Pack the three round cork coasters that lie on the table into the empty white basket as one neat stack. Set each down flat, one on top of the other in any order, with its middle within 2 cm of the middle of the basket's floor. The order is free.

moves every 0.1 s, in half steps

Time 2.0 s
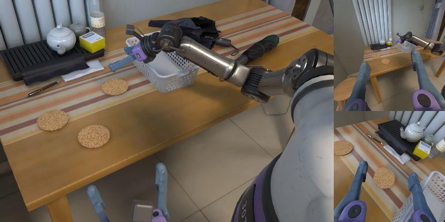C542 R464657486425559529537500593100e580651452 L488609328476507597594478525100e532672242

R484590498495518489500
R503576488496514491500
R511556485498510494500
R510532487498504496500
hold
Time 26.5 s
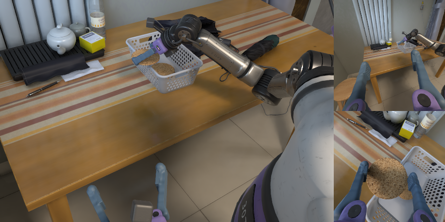C542 R487653496437567538552501585096e589653452 L488609328476507597594478525100e532672242

R559500583502518499500
R555502579502516499500
R550502570500514500500e515498500
R538502553500510500500
R527504538
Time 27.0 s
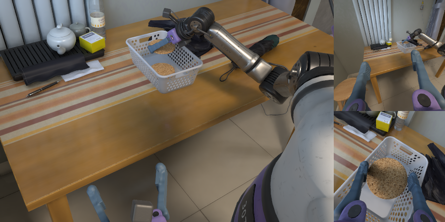C542 R501654514442567546562500578096e595651452 L488609328476507597594478525100e532672242

R513502521502502499500
hold
R500500500500502500500
hold
hold
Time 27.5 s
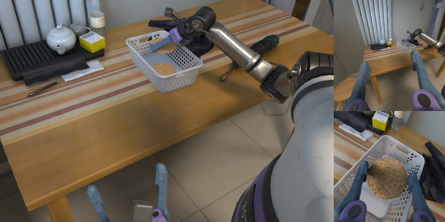C542 R502654516442567547563500578096e596651453 L488609328476507597594478525100e532672242

R499520498
R497544499
R498568501
R500580500500498500500
R501578497
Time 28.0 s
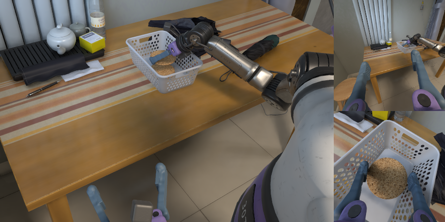C542 R501667516442567546563500578096e597655449 L488609328476507597594478525100e532672242

R500566500
R500548500
R500532500
R500522500
R500514500
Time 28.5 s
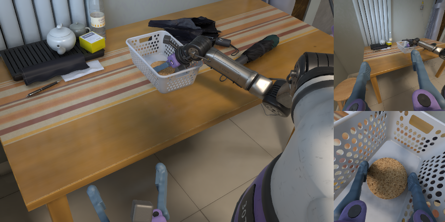C542 R501680516442567546562500578096e598658445 L488609328476507597594478525100e532672242

R500506500
R502502499500500500510
hold
R500500500
hold
hold
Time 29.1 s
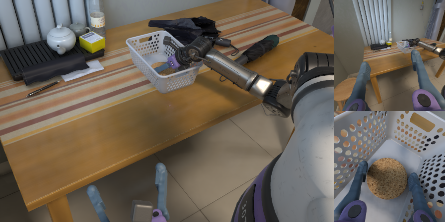C542 R502681516442567546562500578100e598658445 L488609328476507597594478525100e532672242

hold
hold
R500486500
R500468500
R500446500
R501430497e496486515
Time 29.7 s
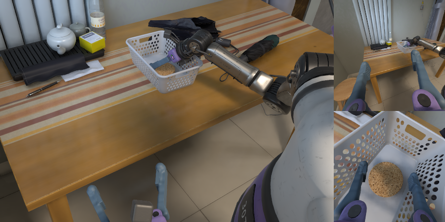C542 R502672516442567546562500578100e598657447 L488609328476507597594478525100e532672242

R505418496503500501500
R510412493504500505500
R518412486505500507500
R524416479504500505500
R532428473504500505500
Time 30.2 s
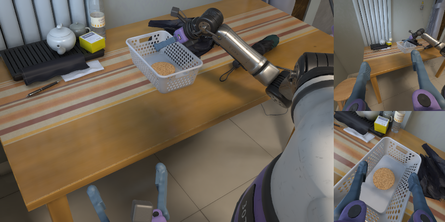C542 R506648512439563549563500578100e600653450 L488609328476507597594478525100e532672242

R538440471504500505500
R533458475502500504500
R524474481501500502500
R513490490
hold
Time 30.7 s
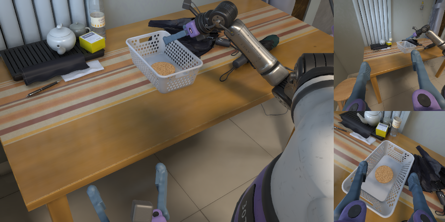C542 R513640506438560550563500578100e605653448 L488609328476507597594478525100e532672242

R500500500
hold
hold
hold
hold
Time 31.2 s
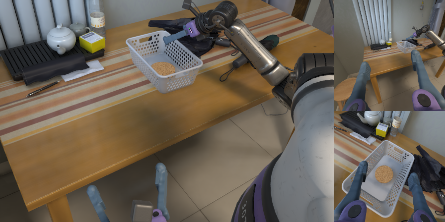C542 R513640506438560550563500578100e605653448 L488609328476507597594478525100e532672242

hold
